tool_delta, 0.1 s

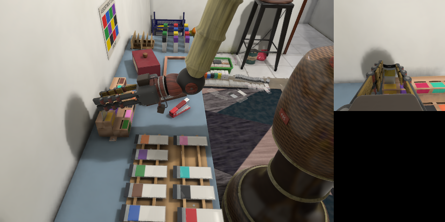R -196 410 532, -96 26 3, 3 0 100, 39. Camera 553, 0 65 76, 100 0 0

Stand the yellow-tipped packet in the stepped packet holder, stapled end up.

R500500501500500500505
